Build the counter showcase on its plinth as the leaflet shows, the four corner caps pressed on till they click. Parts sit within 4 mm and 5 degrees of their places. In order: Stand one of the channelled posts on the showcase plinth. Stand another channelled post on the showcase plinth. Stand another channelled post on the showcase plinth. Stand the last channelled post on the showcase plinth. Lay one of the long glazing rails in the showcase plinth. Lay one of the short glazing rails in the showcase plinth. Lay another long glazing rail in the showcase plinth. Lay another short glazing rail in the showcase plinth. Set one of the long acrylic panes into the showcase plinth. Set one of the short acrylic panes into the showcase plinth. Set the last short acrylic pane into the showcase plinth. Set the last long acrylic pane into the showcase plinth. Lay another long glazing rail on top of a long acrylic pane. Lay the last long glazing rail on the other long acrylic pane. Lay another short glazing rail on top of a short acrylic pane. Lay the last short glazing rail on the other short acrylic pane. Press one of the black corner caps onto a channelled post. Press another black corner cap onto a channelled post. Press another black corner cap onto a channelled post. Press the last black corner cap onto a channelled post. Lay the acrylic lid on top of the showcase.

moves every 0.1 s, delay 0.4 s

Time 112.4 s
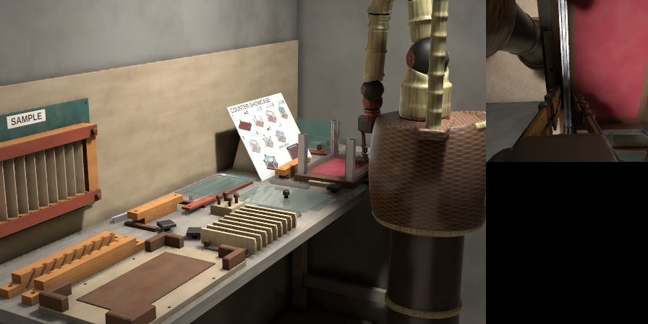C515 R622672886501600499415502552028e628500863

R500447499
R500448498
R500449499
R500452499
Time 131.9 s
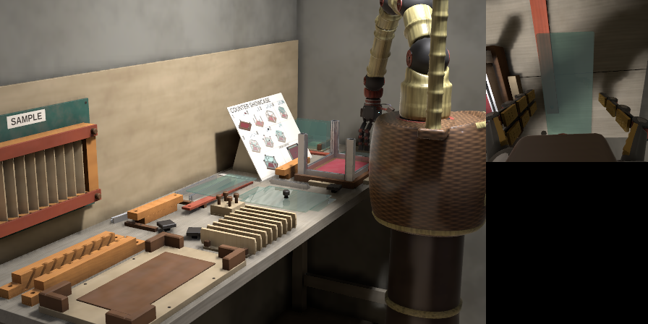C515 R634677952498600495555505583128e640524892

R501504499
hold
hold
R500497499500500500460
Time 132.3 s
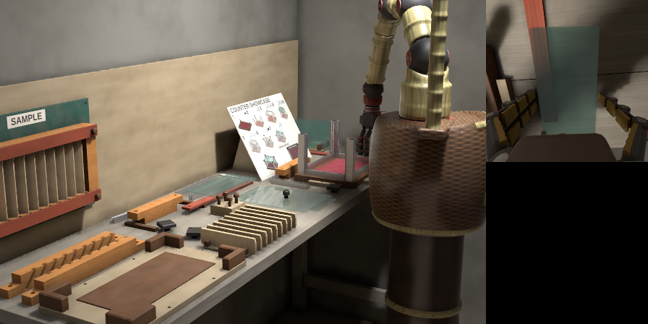C515 R634683952498600496555504583128e640528894

R500498499500500500460
R500498499500500500460
hold
R500499497500500500460
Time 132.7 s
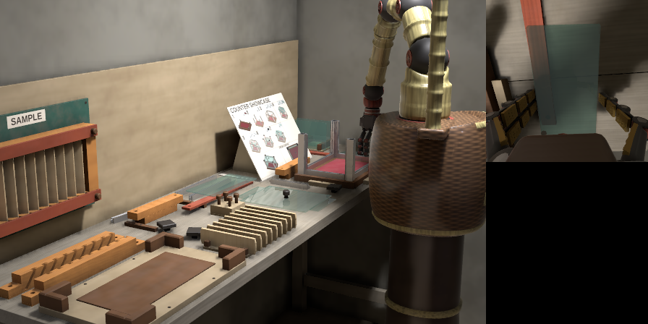C515 R635685952498600496555504583128e640529894

R500500497500500500490
R500500497500500501490
R500500498499500501490
R501500498500500500500
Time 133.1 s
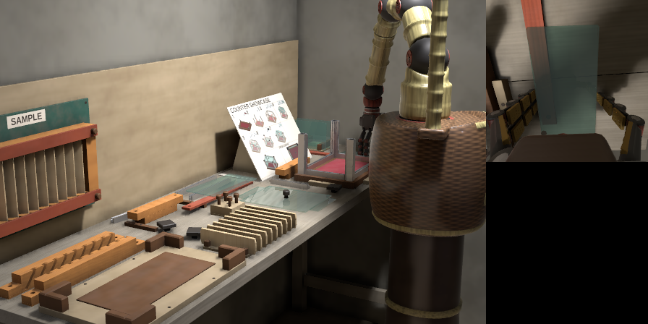C515 R635684952499600496555504583121e640528894

hold
hold
hold
hold
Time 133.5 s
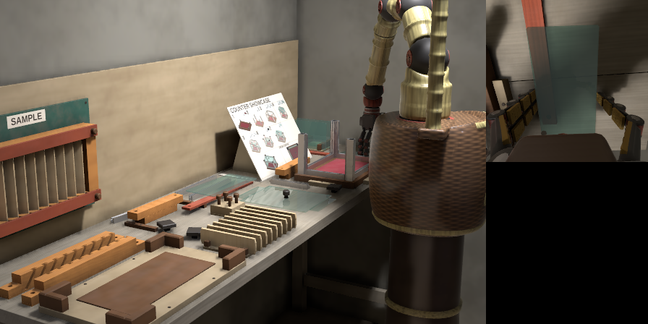C515 R634684952499600496555504583121e640528894

R500496498
R500491498
R500482499
R501476499
R501472499
R501473497
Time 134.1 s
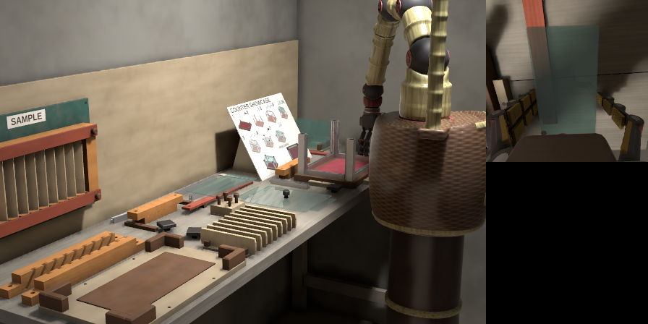C515 R634683952498600496555504583121e640527893

R500470498
R500467496
R499460491
R497455486501500500500
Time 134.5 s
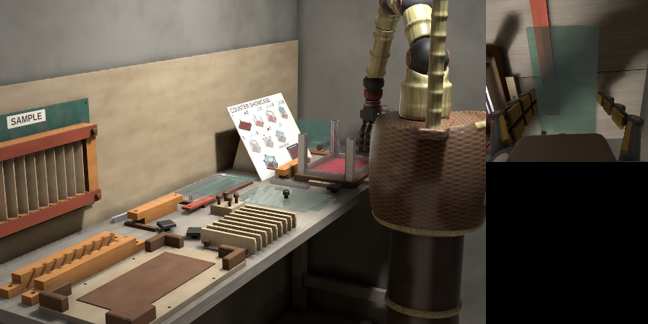C515 R635674952498600497555504583121e640520890

R494451478501499499500
R491451471501499499500
R486454465501499499500
R482460461
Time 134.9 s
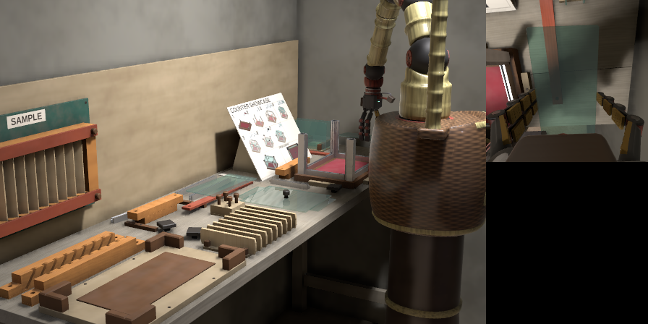C515 R634656948498600498555503583121e640508883

R478468457500499499500
R476474454500499499500
R473480452501499499500
R471484451
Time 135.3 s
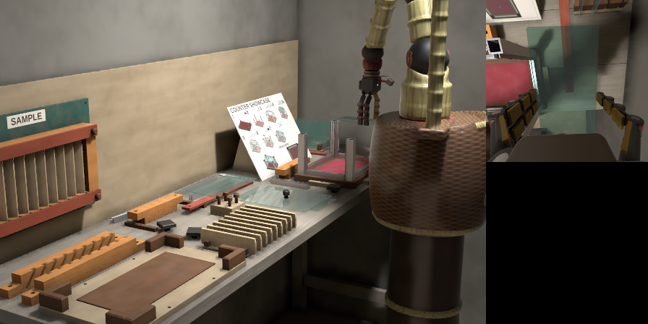C515 R628641936500600500554500584121e637491868

R470490450501499500500
R469494450
R469497450500499500500
R468499451500500500500
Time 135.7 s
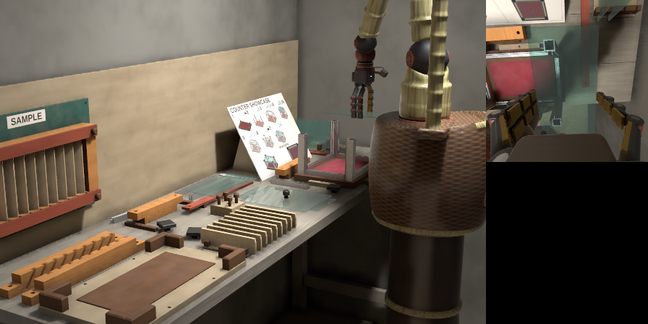C515 R616632915502600502553497585121e632480852

R468501450500500500500
R467502450
R467504450
R467505451
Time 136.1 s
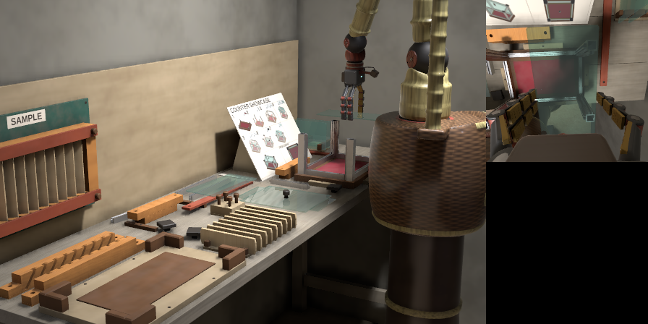C515 R605631898503600504553495585121e627475840

R468506451
R469506453
R472506457
R476505463
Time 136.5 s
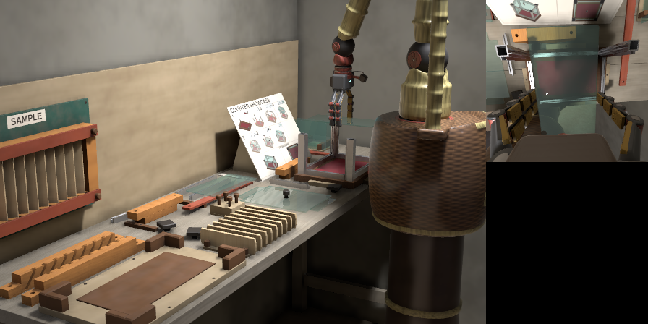C515 R591633878503600505553494585121e622474830

R483503473
R490502483
R496500493
hold
